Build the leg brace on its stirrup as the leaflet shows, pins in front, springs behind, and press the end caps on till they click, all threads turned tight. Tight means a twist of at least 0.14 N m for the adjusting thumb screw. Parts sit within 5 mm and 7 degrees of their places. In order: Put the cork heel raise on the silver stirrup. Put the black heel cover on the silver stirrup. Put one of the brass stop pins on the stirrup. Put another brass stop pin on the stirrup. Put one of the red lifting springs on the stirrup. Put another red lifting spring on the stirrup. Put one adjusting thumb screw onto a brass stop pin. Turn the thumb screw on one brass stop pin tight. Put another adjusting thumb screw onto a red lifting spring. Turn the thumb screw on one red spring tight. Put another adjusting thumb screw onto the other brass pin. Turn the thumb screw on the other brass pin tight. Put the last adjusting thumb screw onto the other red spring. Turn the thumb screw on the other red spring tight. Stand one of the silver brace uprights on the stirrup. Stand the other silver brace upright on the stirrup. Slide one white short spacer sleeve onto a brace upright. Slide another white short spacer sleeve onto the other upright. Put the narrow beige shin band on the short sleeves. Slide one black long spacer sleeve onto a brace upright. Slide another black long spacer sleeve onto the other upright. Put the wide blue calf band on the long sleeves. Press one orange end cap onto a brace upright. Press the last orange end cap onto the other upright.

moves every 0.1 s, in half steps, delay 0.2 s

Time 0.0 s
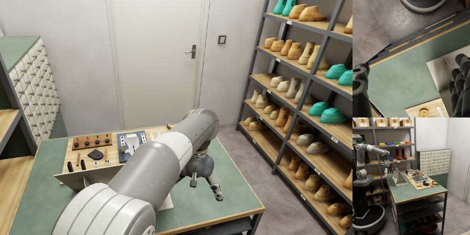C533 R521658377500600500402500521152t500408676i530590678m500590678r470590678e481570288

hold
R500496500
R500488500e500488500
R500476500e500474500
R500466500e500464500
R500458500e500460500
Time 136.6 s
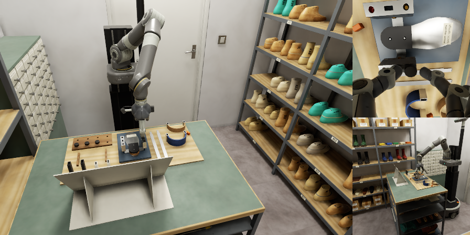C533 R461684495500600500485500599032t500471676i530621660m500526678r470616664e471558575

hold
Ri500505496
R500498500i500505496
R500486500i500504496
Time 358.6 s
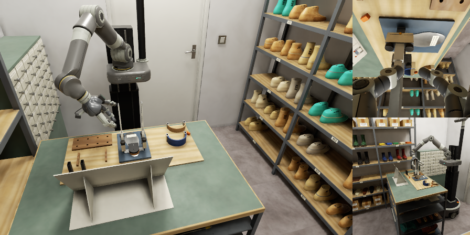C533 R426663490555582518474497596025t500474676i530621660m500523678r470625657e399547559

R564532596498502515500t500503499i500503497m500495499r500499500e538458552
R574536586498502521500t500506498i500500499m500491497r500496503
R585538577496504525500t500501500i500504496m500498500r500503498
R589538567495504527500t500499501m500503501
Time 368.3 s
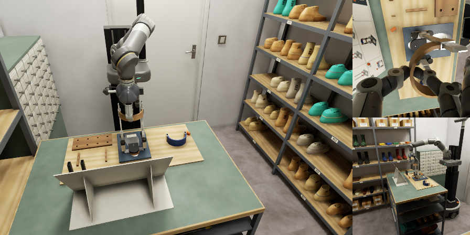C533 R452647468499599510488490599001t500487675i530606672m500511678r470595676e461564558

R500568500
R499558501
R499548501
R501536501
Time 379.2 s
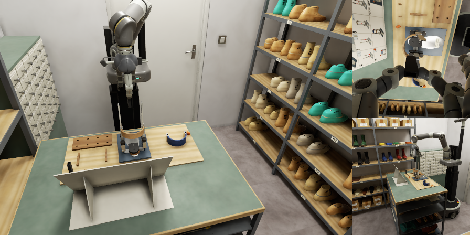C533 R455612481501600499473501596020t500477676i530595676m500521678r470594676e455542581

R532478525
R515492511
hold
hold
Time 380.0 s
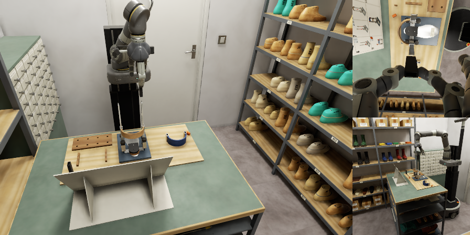C533 R463607487500600500474500596020t500477676i530595676m500521678r470594676e456540586

R500534500501500501500
R499528501501500501500
R499528501
R500540500
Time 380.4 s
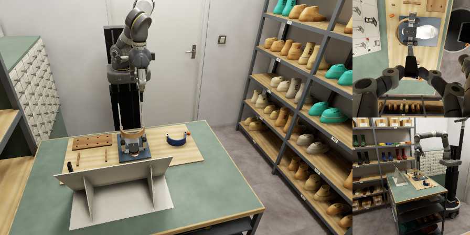C533 R464614488498600502474498597020t500477676i530595676m500521678r470594676e458542585

R500558500
R500570500
R500576500
R499578501
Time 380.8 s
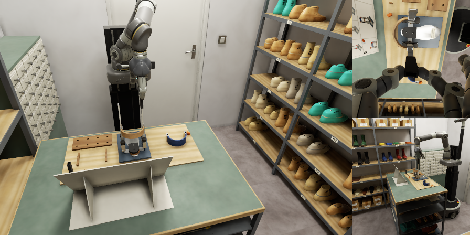C533 R464627488498600502474498597020t500477676i530595676m500521678r470594676e461544584

R500576503
R500564503
R499552501
R499536501
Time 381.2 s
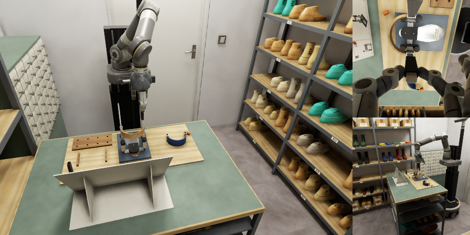C533 R463643488498600502474497597020t500477676i530595676m500521678r470594676e465548582

R500522500
R500510500
hold
hold
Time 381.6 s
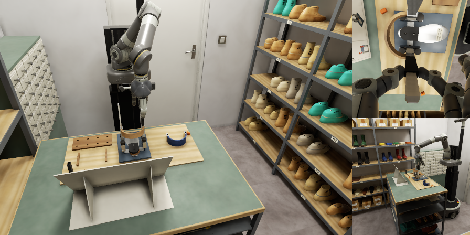C533 R463649488498600502474498597020t500477676i530595676m500521678r470594676e467549581

R500500500
Rt500507498m500488496
Rt500502499m500496499
Rt500499500m500501500
Rt500498500m500502500
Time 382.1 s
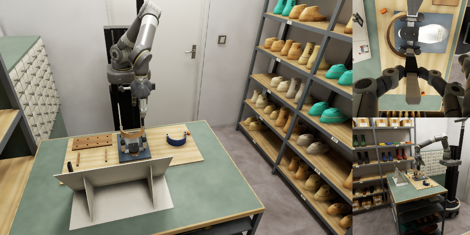C533 R463649488498600502474498597022t500476676i530595676m500522678r470594676e467549581

Rt500497500m500503500
Rt500496500m500504500
Rt500493500i500514492m500507500r500513493
Ri500519489m500505500r500517491
Rt500496500i500524485r500522488
Ri500518488r500515491
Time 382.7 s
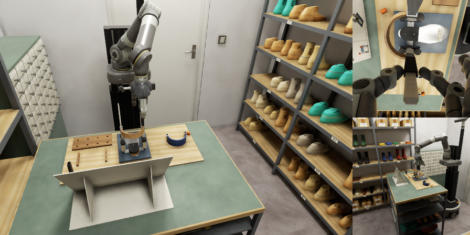C533 R463649488498600502474498597032t500471676i530601673m500527678r470600673e467549581

Ri500511491r500512491
Ri500505495r500507494
Ri500503497r500507494
Ri500503497r500507494
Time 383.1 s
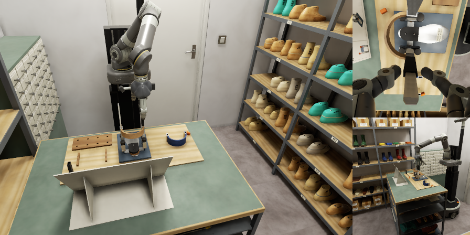C533 R463649488498600502474498597037t500469676i530621660m500529678r470617663e467549581

Ri500503497
R501498501i500503497
R511490503i500503497
R522480507i500507494
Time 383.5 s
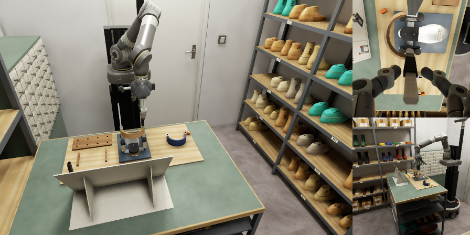C533 R463649488498600502474498597037t500469676i530618662m500529678r470624658e467549581

R536466510
R548452513
R541442509i500503497
R524438502
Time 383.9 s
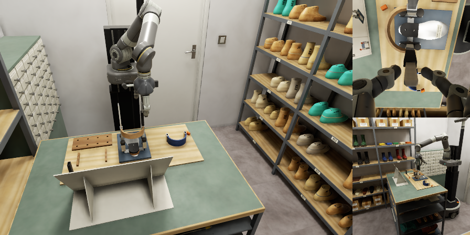C533 R470643490499600502474498597037t500469676i530623659m500529678r470625657e467548585

R493440490
R464446479
R432458468
R408468457
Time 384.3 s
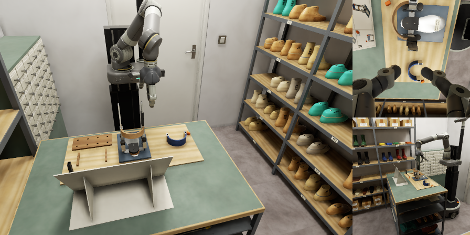C533 R472630489498600501474498597037t500469676i530624657m500529678r470625657e464545585

R394480451
R392492450
R393502449499500499500
R392510448
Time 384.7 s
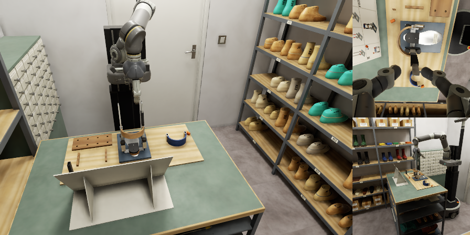C533 R452624480498600502474498597037t500469676i530625657m500529678r470625657e456546575

R393518446
R396526446
R399534446497500500500
R402540447
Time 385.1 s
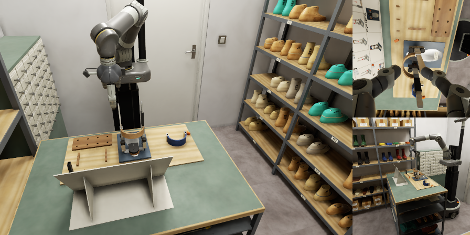C533 R428626468499600502474498597037t500469676i530625657m500529678r470625657e447552561

R404550447
R410558447496500498500
R417568449
R423576452
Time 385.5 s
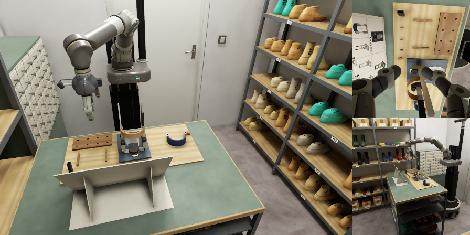C533 R406636456499600502474498597037t500469676i530625657m500529678r470625657e435562547

R431588455
R439596458
R453604464
R466608472497500500500
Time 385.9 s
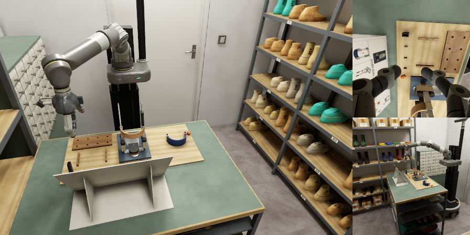C533 R390654446500600501474499596037t500469676i530625657m500529678r470625657e423578536

R480606481
R489596488
R497568494
R502542496
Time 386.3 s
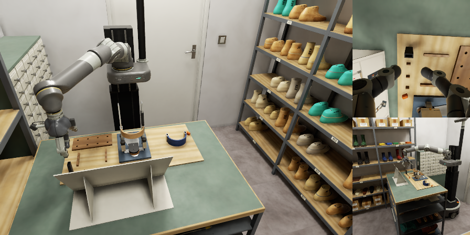C533 R382677440500600501474499596037t500469676i530625657m500529678r470625657e417592530

R501518499
R501506501
hold
hold
